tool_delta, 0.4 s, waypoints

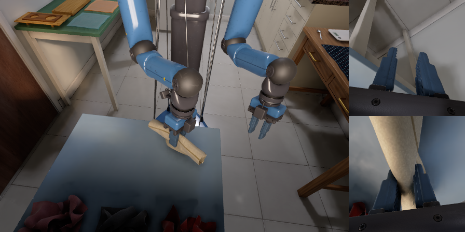R 22 528 345, -9 99 -13, 67 16 73, 23. L 305 530 383, -3 97 -26, 62 -19 -76, 30. Base. Camera 727, 2 76 65, 100 -3 0

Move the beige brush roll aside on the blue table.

R489499498500501532493 L500500500 B500500500
